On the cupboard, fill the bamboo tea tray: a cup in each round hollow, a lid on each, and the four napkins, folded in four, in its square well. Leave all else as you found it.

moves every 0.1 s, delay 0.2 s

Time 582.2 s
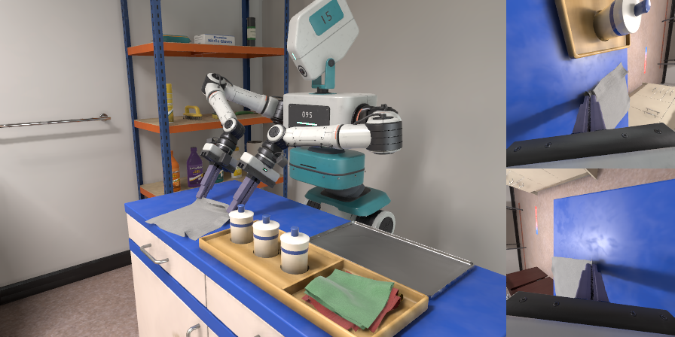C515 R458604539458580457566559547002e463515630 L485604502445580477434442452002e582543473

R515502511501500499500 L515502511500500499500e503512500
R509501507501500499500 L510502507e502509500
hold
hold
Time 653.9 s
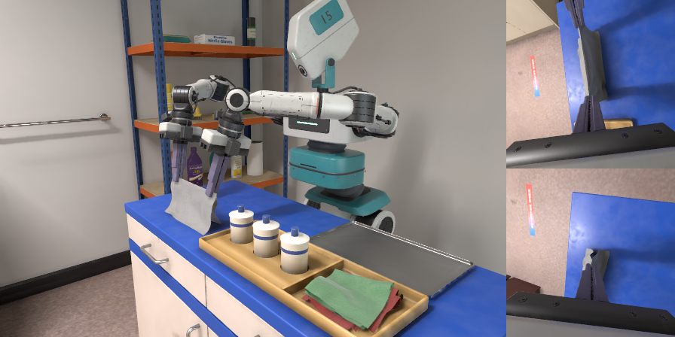C515 R442584523490596474576524560002e467516614 L472584486468595501576524560002e567527482

R494487495 L495487496497500504500
hold
hold
hold
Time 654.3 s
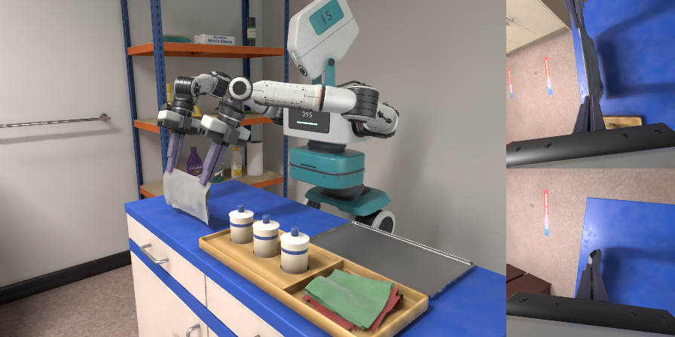C515 R439576521483593468574534559002e468513615 L468576484461592496574534558002e569524482

hold
hold
hold
hold
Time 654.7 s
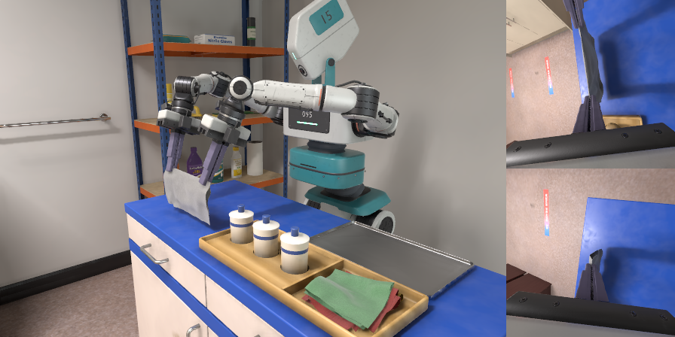C515 R439576521483593468574533559002e468513615 L468576484461592496574534558002e569524482

hold
hold
hold
hold
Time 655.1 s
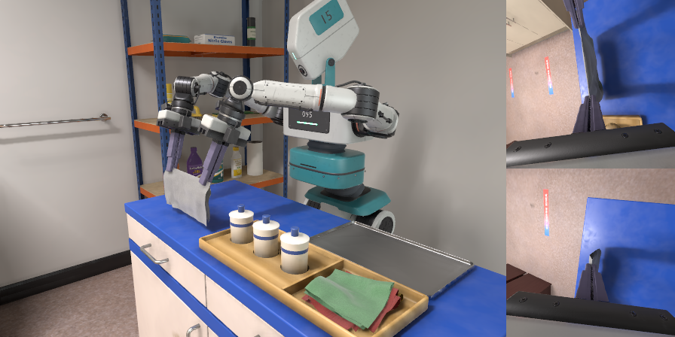C515 R439576521483593468574533559002e468513615 L468576484461592496574534558002e569524482

R500500500500500501500
hold
hold
hold
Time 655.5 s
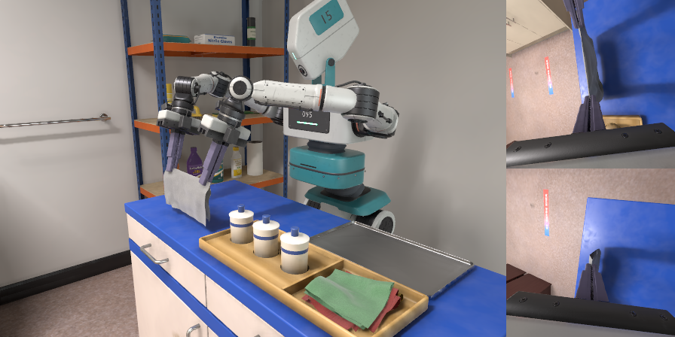C515 R439576521483593468574534559002e468513615 L468576484461592496574534558002e569524482

hold
hold
hold
hold
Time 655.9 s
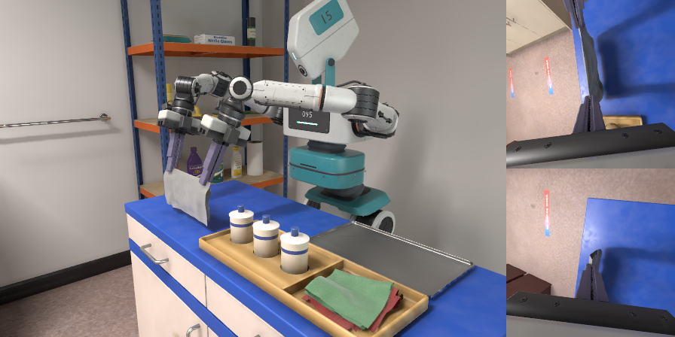C515 R439576521482593468574534559002e468513615 L468576484461592496574534558002e569524482

hold
R501503502499500501500 L501503501499499501500
R503506503498500502500 L503507503498499502500
R504507503498500503500e499495509 L504508504498500503500
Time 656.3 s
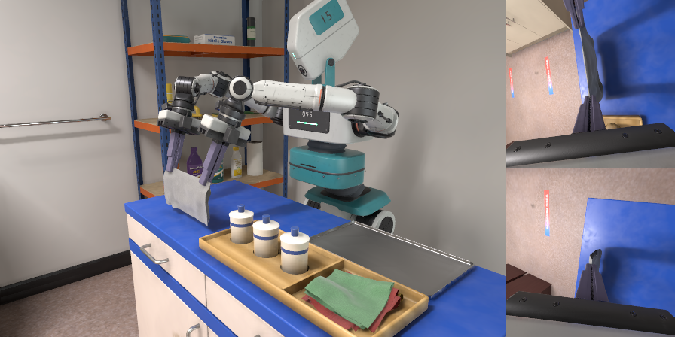C515 R439576521482593468574534559002e468513615 L468576484461592496574534558002e569524482

R505508503498500503500e500494508 L505508503
R506508504498500503500 L505509504499500502500
R506509505498500502500 L505509505498500502500
R506508504498500502500 L506509505498500502500
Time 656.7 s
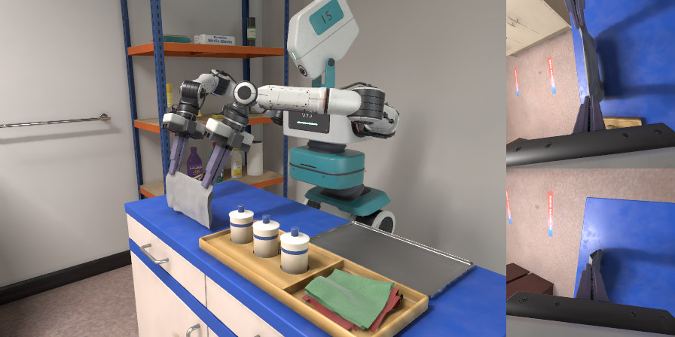C515 R440579522479591465572539558002e467511619 L470579485458590493572538558002e572525479

R506509505498500502500 L506509505498500503500
R507510505498500502500 L507510506498500503500
R508510506498500502500 L507510506498500502500e510500496
R508510507499500503500 L507511506498500502500e508499497
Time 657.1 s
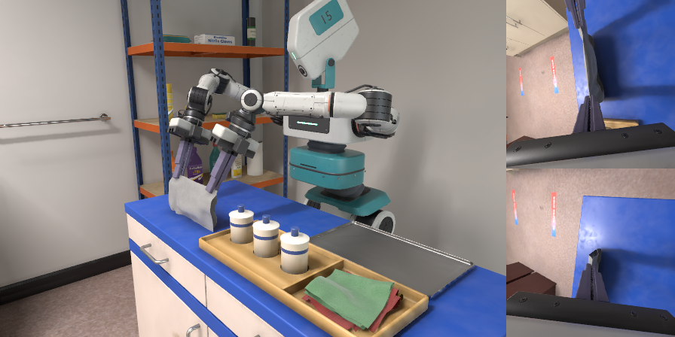C515 R443583524476590463571543556002e467510623 L472583487454589490571542557002e576527477

R508510506498500503500 L508510506498500502500
R508511506498500502500 L509510506499500502500
R508511507498500502500 L508511507499500502500
R508511507498500502500 L508511507498500502500
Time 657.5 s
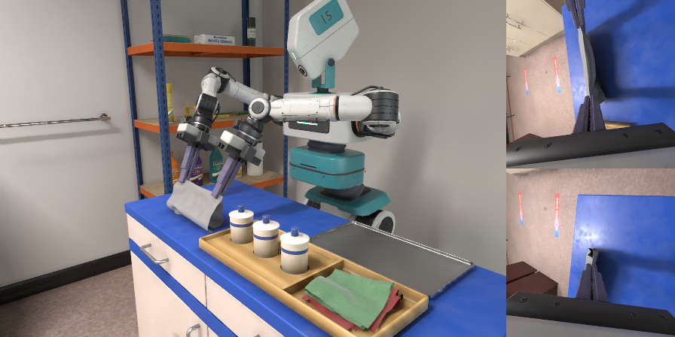C515 R446587526472587460569547555002e466509626 L476588490451586487569547555002e580527476

R508510507498500502500 L508511507498500502500
R508510506499500502500 L508510506498500502500
R508510506499500503500 L508510506498500502500
R508510506498500502500 L508509506498500502500
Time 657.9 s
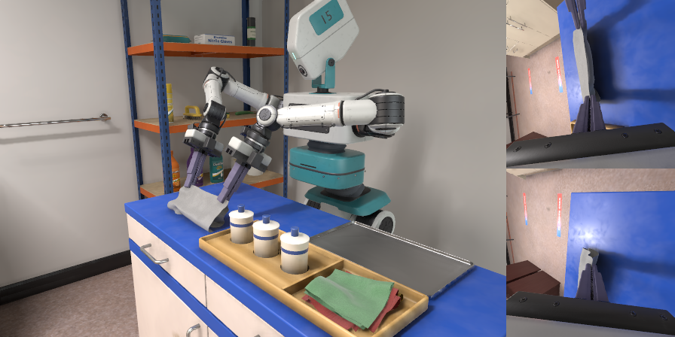C515 R450592530469585458567551553002e466509628 L479592493449585485567550554002e583529474

R507509507498500502500 L508509506498500502500
R507509507499500502500e495508505 L507509506499500502500
R508508506499500502500e494510504 L507509506499500502500
R508509506499500502500 L508508506498500502500
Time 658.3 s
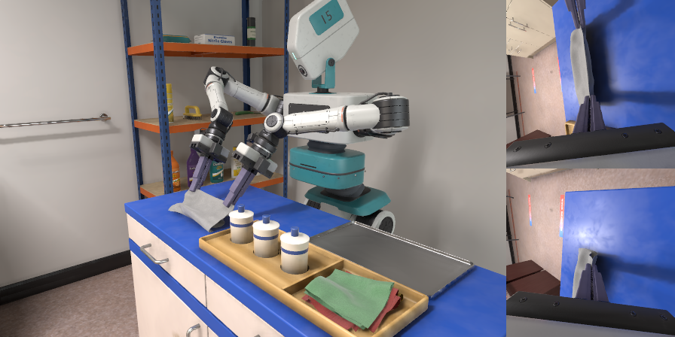C515 R453597532466583456566555552002e466509630 L483596495446582483566554553002e585530473

R507508506498500502500 L508508506
R507508506 L508508506499500501500
R507508506499500501500 L507508506499500502500
R508508506499500502500 L508508506498500502500
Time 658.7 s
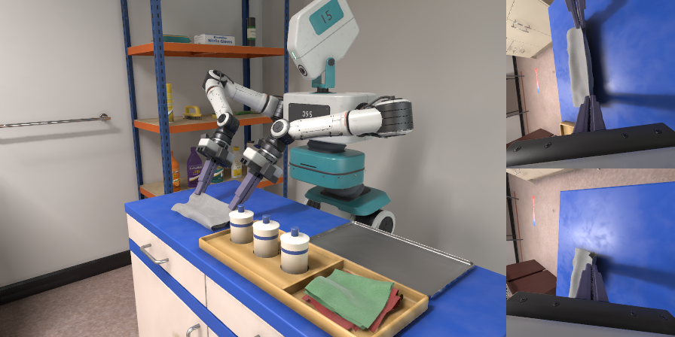C515 R457600535464581454564558551002e464512631 L486600498444580481564557552002e587532472

R508508506499500502500 L508508507498500502500
R508508507499500502500 L508507506
R507507506498500502500 L507507505499500501500
R504504503 L504504504
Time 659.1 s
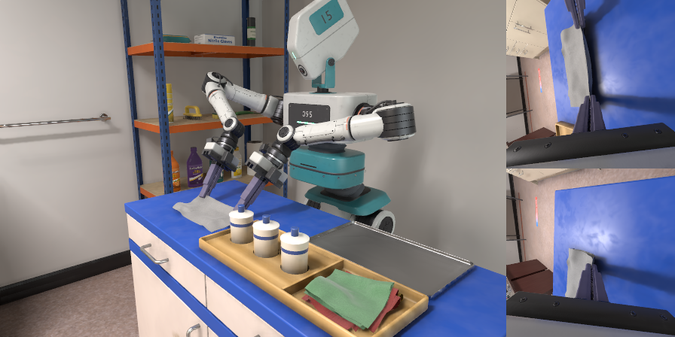C515 R460604538462579453562560550002e463514631 L490603501441578479562560550002e588535472

R501501501
hold
hold
hold
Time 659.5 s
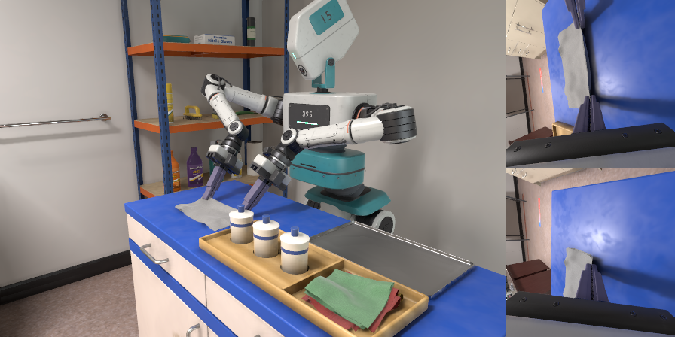C515 R462606539460578451561562549002e462516632 L491605503441578479562561550002e589536471

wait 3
L500500500500500501500
R500500500500500500510 L500500500500500501510
R499500499500500500507 L499500499500501500507
R497499498500500500514 L497499498500501500514
R498498498 L497498498
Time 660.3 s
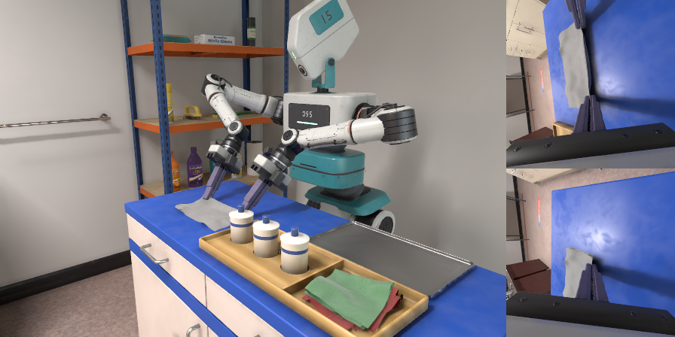C515 R462605539460578451561562549002e462516632 L491605503440577479561561550002e589536471

R499497499500499499516 L499497499499500501508
R501495502 L502495501
R502491504500500500500e504490504 L505492501500500500500
R506487507e505488506 L509487502e508490500
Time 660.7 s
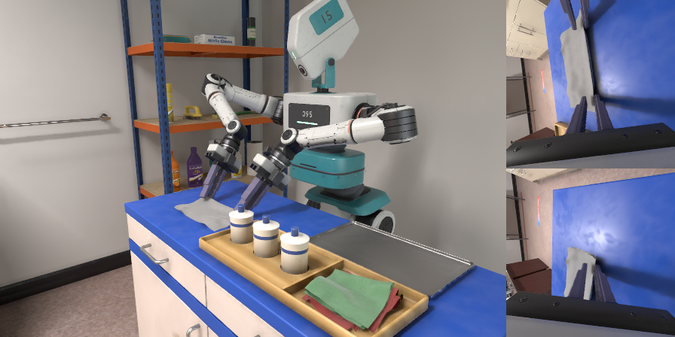C515 R461604539462578451562561550018e462515632 L491604502439577479561562549018e589536471

R508485509 L512485503
R504489507 L508489503
R501496502500500500503 L503496501500500500503
L500500500
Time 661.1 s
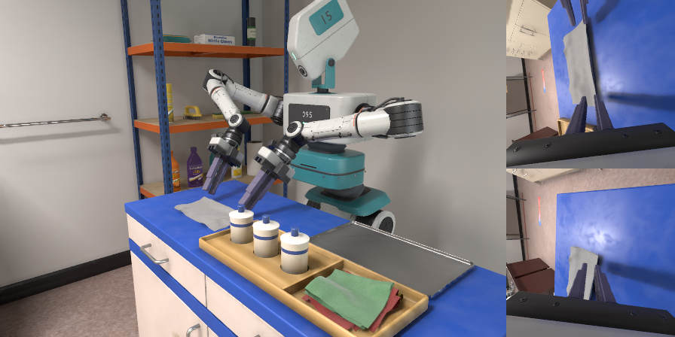C515 R463599541461578451561562549018e464511635 L494599503439577479561562549018e593533471

hold
hold
hold
hold
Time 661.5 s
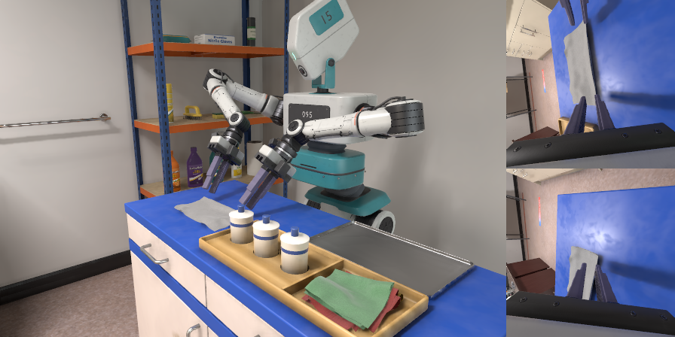C515 R464598542461578451561562549021e464510636 L495598503439577479561562549021e593532471

hold
R499495505501501499500 L500496503504495499503
R498489509503501498503 L500492505507489497505
R498487511503501498500 L499490506508487497500
R498488511503501498500 L499490505508487497503
R498489511503501498500 L499491504509487497500
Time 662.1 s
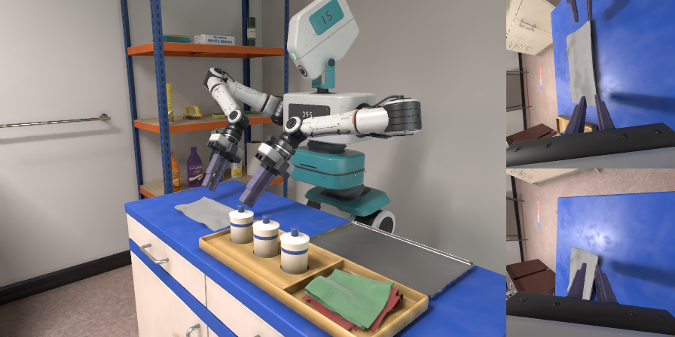C515 R463596544462580453563560550021e465509638 L495597504442579478558558557026e591531472

R497489510503501498500 L498491505509487498503
R497489510503501498500 L497492506508487498500
R497490511503500499503 L496492505508487497500
R496490511503500499500 L496494505508488497500e488491506
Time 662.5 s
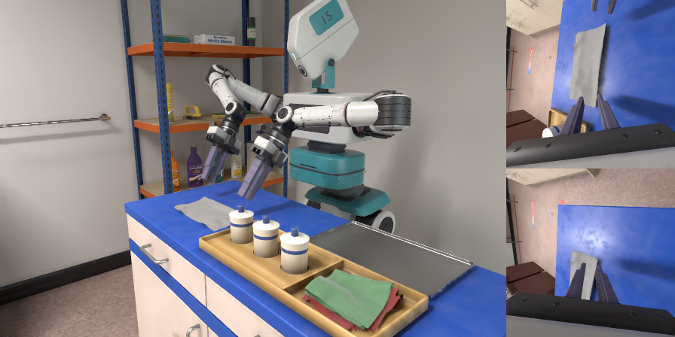C515 R462591549464583457565556552024e466506644 L494593506450584479547547574032e586529473

R496491511503501498500 L496494505508488497505e489493505
R496491511503501498500 L496495505508487497500e488497505
R496492511503501498503 L496497505509487498503e489499505
R497493510503501498500 L496497506509487498500
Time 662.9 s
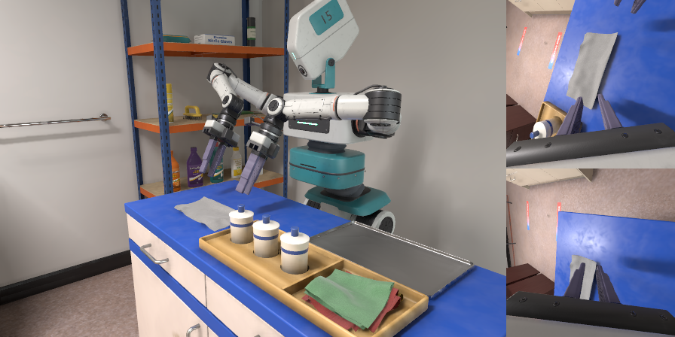C515 R461587553466585461567552553027e467504649 L493589509458589480534535587037e580526476

R497494510504501498503 L495498506508487498500
R496495511 L494500506506487498500
R496495511503501499503 L494500505505485498503
R496494512503501499500e504497507 L493499505505484499500
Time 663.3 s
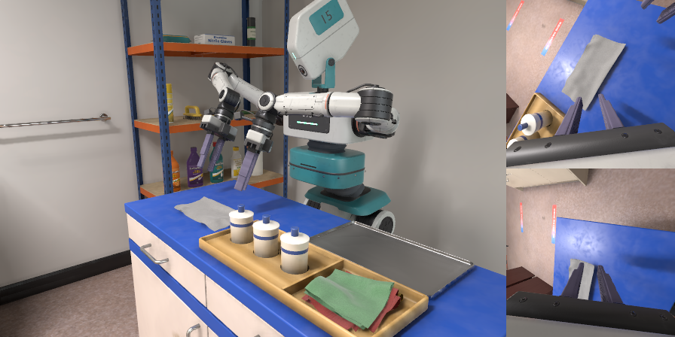C515 R459583558468588465569547555033e468503653 L491588511465592485516522596040e575525478

R495494511503501499503e504497508 L493500505505485499500
R496495511503500499500e502500508 L492500505504485499500
R496495511502500498500e502500508 L491500505504485499503
R496495511502501498500e501500508 L490500505504485499500
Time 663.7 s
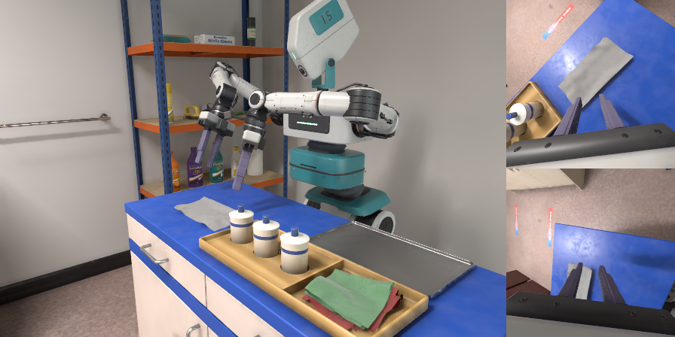C515 R458581562469590469570544556039e470503656 L488588513470594485496515599043e569525481

R496496511503501499505 L489500505504484499500
R496496511503500499500 L488501505505484498500
R495496511503501499503 L488501505505485498503
R495497511503501499500 L488500505504485499500
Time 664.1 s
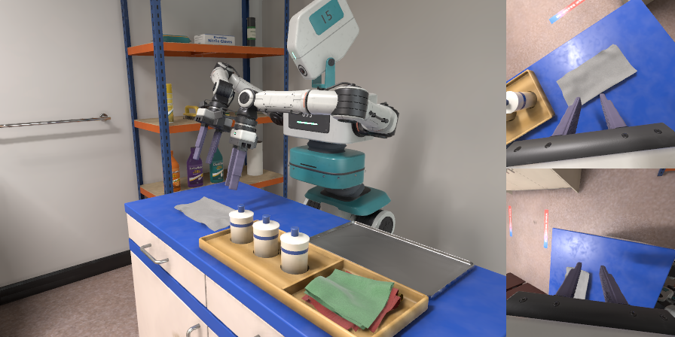C515 R456579568471592473572540557044e470503660 L483588516477596484471508595046e562525486

R495498511503500499503 L488500505504485499500
R494498511502500499500 L487500505504485499500
R495498511502501499500 L487500504504485499500
R497499507 L492500503502491500500
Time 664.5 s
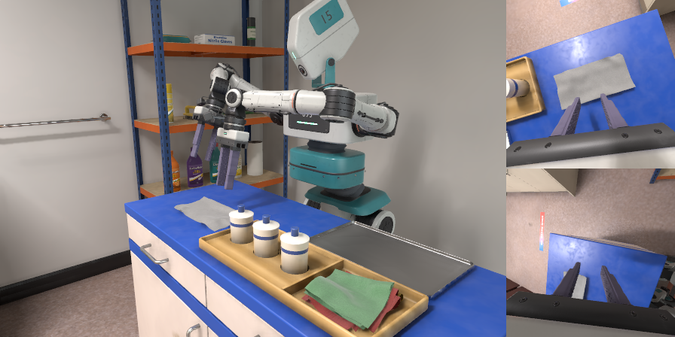C515 R454577573472593477573536558050e470504663 L478588518483598487449503586049e556525491

L497500501
hold
L500500499500500500500
hold
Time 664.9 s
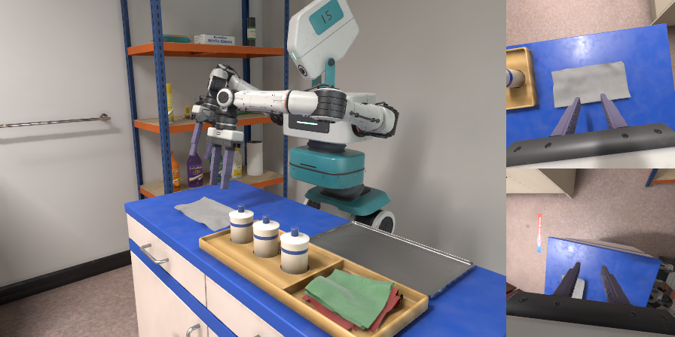C515 R452577576473594479574535558050e471505665 L475588519485598488438500578049e552526495

hold
hold
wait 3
L500507500
L500515501
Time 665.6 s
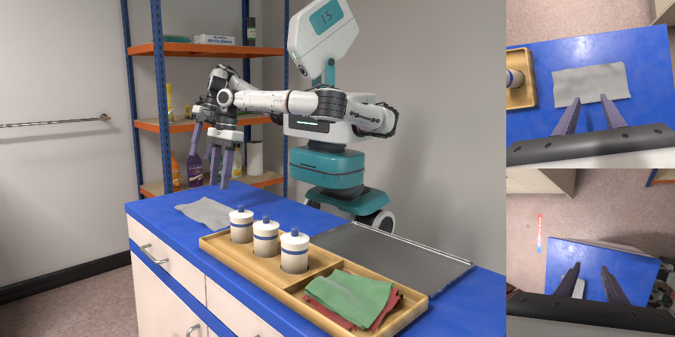C515 R452577576473594479574535558050e471505665 L475588519485598488438500578049e552526495

L500519501
L500518500
L500518500
L500519500
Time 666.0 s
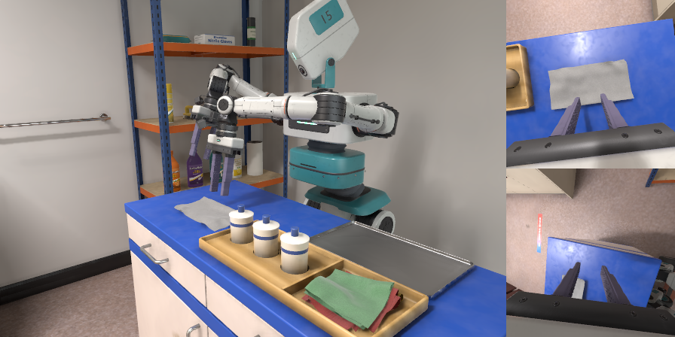C515 R452577576473594479574535558050e471505665 L475594519486598488438501578049e552528494

L500518501501500501500
L500516501
L500510500
hold
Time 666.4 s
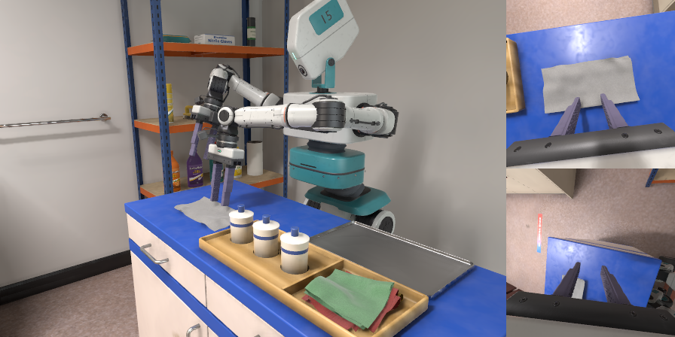C515 R452577576473594479574535558050e471505665 L475603520485598489438499578049e551532493

hold
L500500500
L499501500
L499504500
L499507499
L499508499
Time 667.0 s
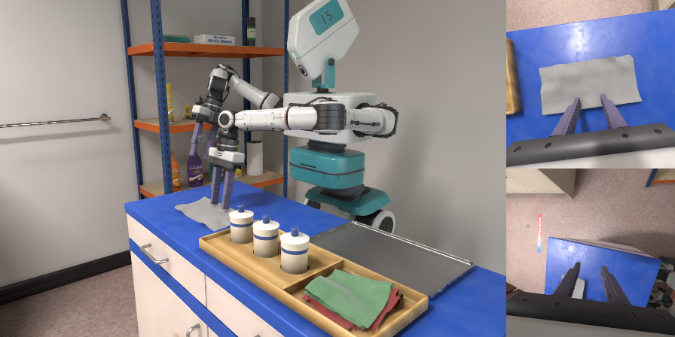C515 R452577576473594479574535558050e471505665 L475604520485598489438499578049e552534493

L499506499
L499504499
L500504499
hold
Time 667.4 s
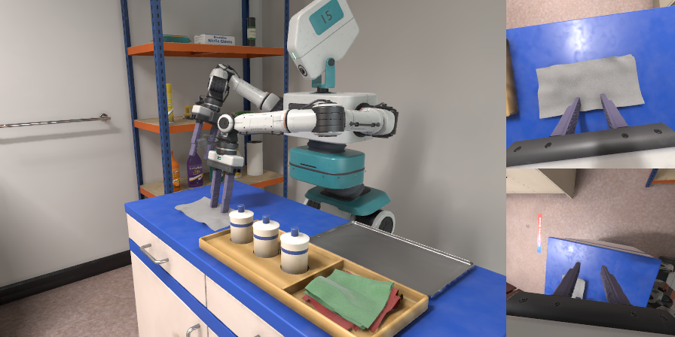C515 R452577576473594479574535558050e471505665 L474607519485598489438499578049e551535493

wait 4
L500503499500500500490
hold
hold
hold
L500504500500500500493
hold
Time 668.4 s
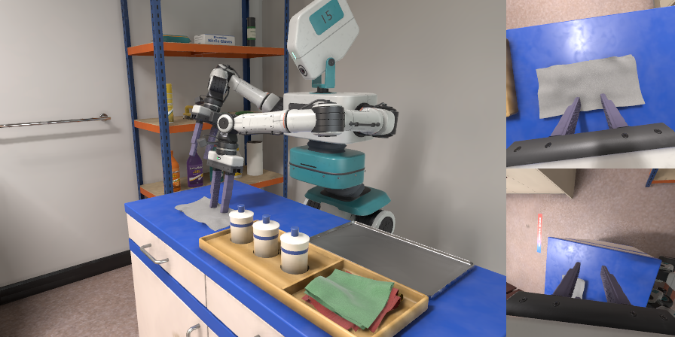C515 R452577576473594479574535558050e471505665 L474607519485598488438500578043e551535493

L500503500
hold
L500504500500500500490
hold
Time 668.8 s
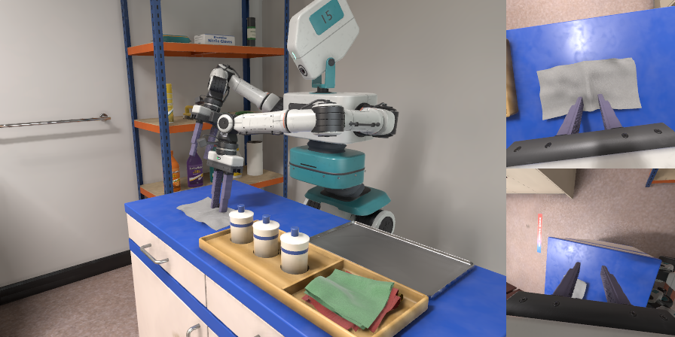C515 R452577576473594479574535558050e471505665 L474607519485598488438500578036e551535493

L501503500500500500497
hold
L500504500500500499490
hold
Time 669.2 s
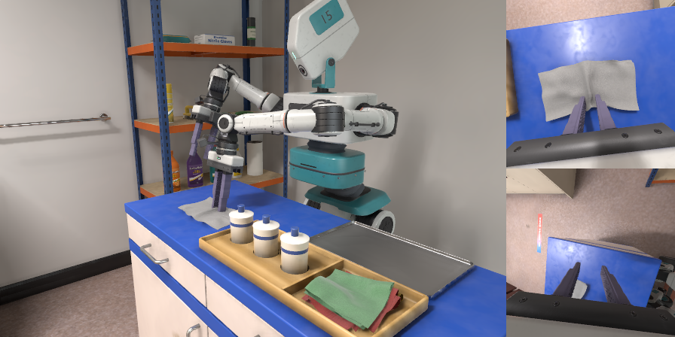C515 R452577576473594479574535558050e471505665 L474607519484598488438500578024e551535493

L501503500500500500497
hold
L501504499500500500494
L501504499500500499494
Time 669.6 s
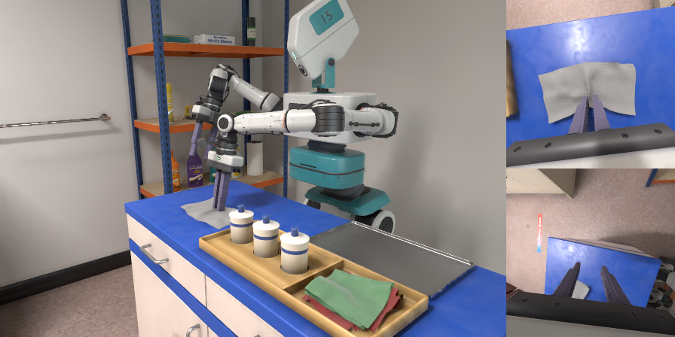C515 R452577576473594479574535558050e471505665 L474607519484598488438500578012e551535493

hold
L500503500
hold
hold
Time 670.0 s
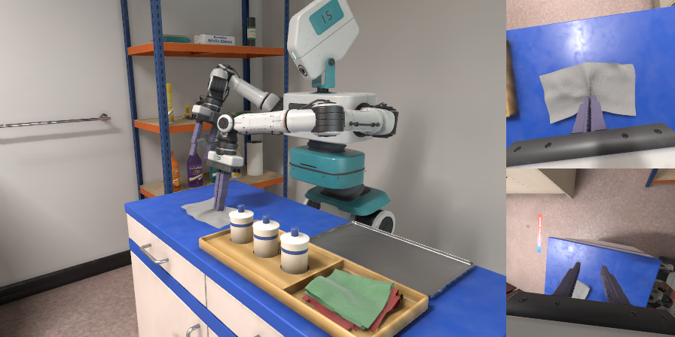C515 R452577576473594479574535558050e471505665 L474607519485598488438500578003e551535493

L501504500
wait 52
L500497500
L500494500
L500492499
L500493500501501500523
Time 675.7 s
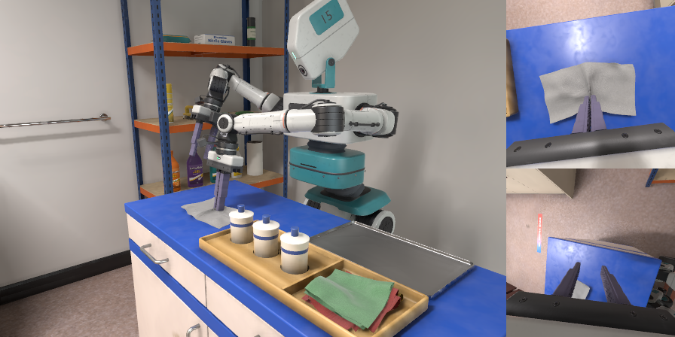C515 R452577576473594479574535558050e471505665 L474607519485598488438500578003e551535494

L500495500
L500497500500500500540
L500498500500500500536
L500499500500500500500
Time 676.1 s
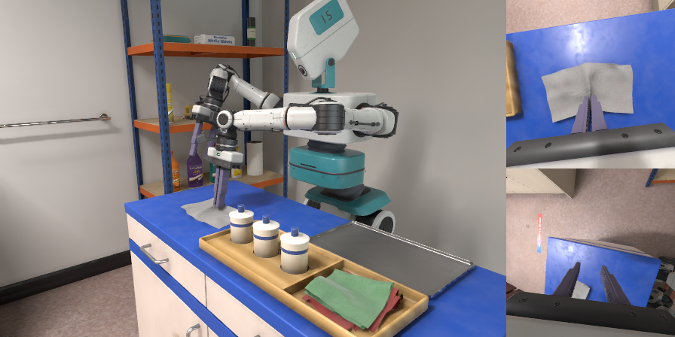C515 R452577576473594479574535558050e471505665 L474604519485598489438500579016e551534493

hold
hold
L498500499
L496500497
L494500495
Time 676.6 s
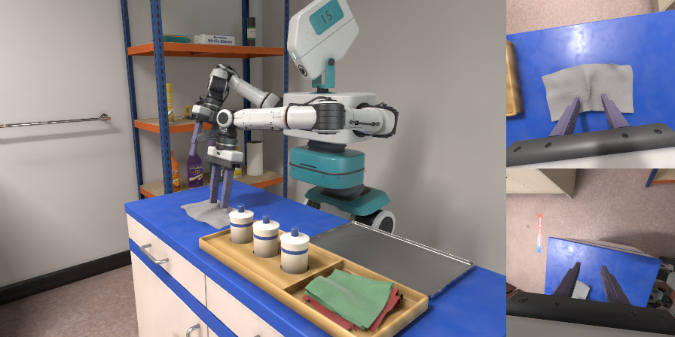C515 R452577576473594479574535558050e471505665 L474603519485598489438500579052e551533493

L491500493
L488500491
L487500490
L491500493
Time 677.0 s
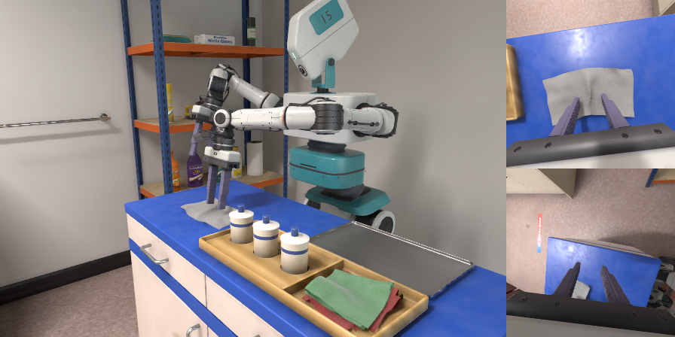C515 R452577576473594479574535558050e471505665 L471603517485598489438500579052e550534495

hold
hold
hold
hold
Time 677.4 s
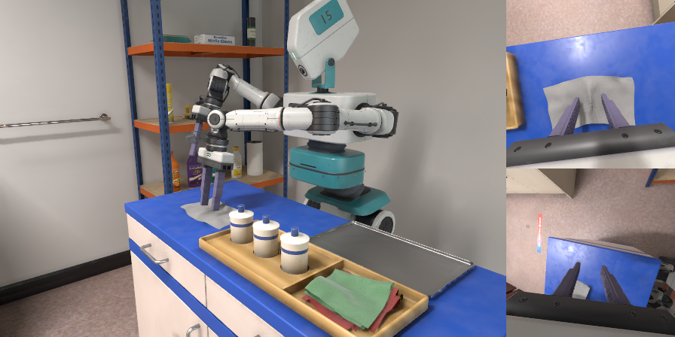C515 R452577576473594479574535558050e471505665 L467603514485598489438500579052e548535497

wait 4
L501503500
L501506501
L501505501499499500500
hold
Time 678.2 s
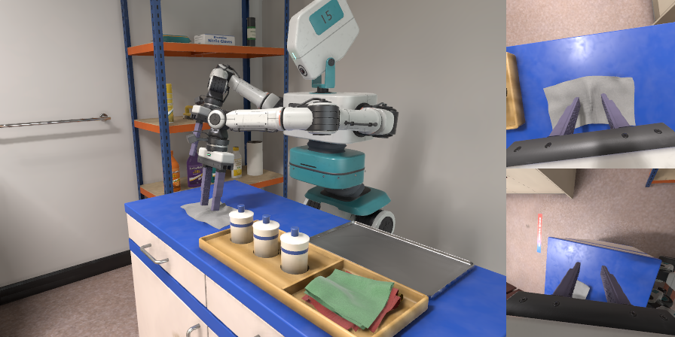C515 R452577576473594479574535558050e471505665 L468604514485598489438500579052e548535496

hold
hold
L500501500
L499504500
L499507499
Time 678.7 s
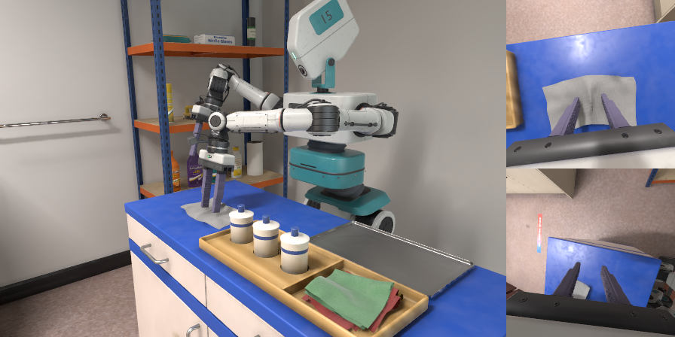C515 R452577576473594479574535558050e471505665 L468605514485598488438500578052e548535496

L499508499
L499507499
L499505499
hold
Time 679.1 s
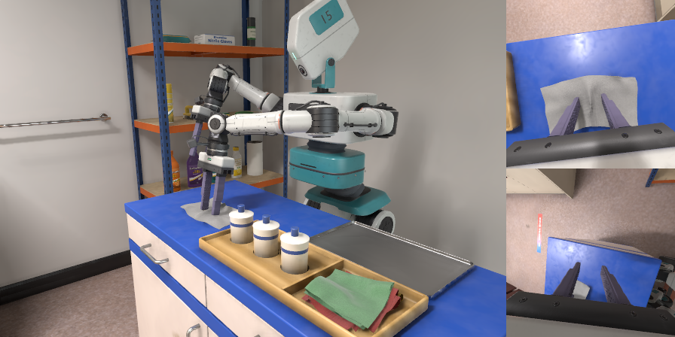C515 R452577576473594479574535558050e471505665 L467607514485598488438500578052e548536497

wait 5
L500504499500500500490
L500504499500500500490
L500504499500500500490
hold
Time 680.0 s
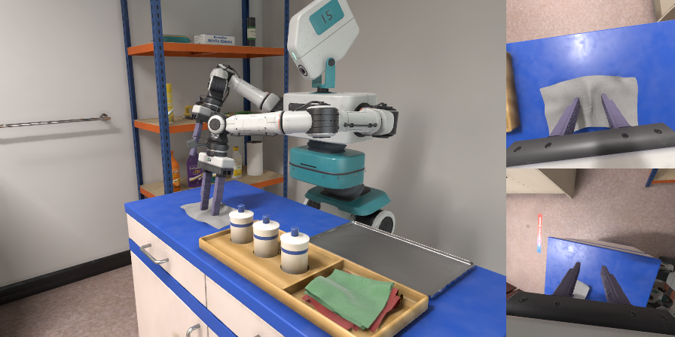C515 R452577576473594479574535558050e471505665 L467607514485598488438500578052e548537497

L501505499500500500496
hold
L501504500
hold
